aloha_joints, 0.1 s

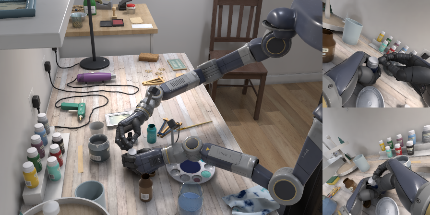R joints 31 54 -74 59 116 -29 -2, 646 -5 87, -3 89 -46, 99 8 10, 0, tips 13 53 116, 22 48 120, 6 58 122, -10 40 59, -21 40 53. L joints 7 29 -51 68 -43 -35 142, 664 -14 35, 65 -64 -40, -72 -68 -8, 0, tips 20 -42 121, 22 -52 122, 7 -49 122, -11 -44 55, -22 -42 50. Torso joints 499. Camera 693 848 768, -14 -84 -53, -99 16 2
[0.120, 0.515, -0.888, 1.181, -0.751, -0.614, 2.484, 0.00, 0.020, -0.042, 0.121, 0.022, -0.052, 0.122, 0.007, -0.049, 0.122, -0.011, -0.044, 0.055, -0.022, -0.042, 0.050, 0.533, 0.950, -1.298, 1.031, 2.023, -0.507, -0.031, 0.00, 0.013, 0.053, 0.116, 0.022, 0.048, 0.120, 0.006, 0.058, 0.122, -0.010, 0.040, 0.059, -0.021, 0.040, 0.053, 0.499]

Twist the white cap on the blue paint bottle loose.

[0.113, 0.521, -0.890, 1.179, -0.748, -0.621, 2.477, 0.00, 0.015, -0.080, 0.095, 0.019, -0.035, 0.114, 0.005, -0.035, 0.113, -0.011, -0.043, 0.055, -0.022, -0.042, 0.051, 0.529, 0.966, -1.324, 1.023, 2.042, -0.504, -0.033, 0.00, 0.019, 0.069, 0.106, 0.021, 0.041, 0.117, 0.005, 0.042, 0.115, -0.010, 0.041, 0.059, -0.021, 0.040, 0.053, 0.498]
